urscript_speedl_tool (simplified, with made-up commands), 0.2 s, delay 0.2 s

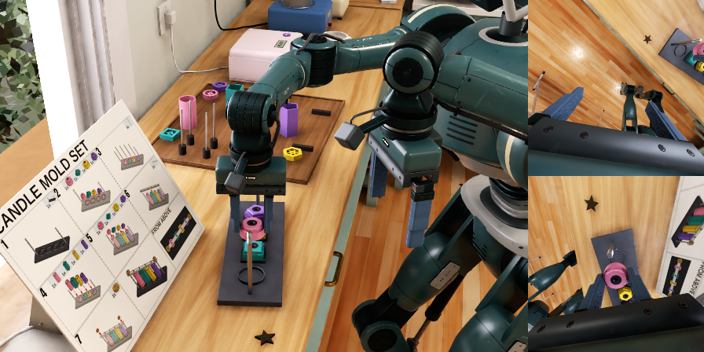R -19 658 940, 0 100 1, -100 0 4, 40. L 175 502 747, 0 100 0, -25 0 97, 110. Base. Camera 786, 0 51 86, 100 0 0

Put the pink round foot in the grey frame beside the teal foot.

right: speedl(in_tool([0.002, -0.002, 0.131, 0.00, 0.00, 0.00]), a=5)
right: rq_move(187)
left: speedl(in_tool([0.000, 0.000, 0.000, 0.00, 0.00, 0.00]), a=5)
left: rq_move(0)
set_base([0.000, 0.000, 0.00])
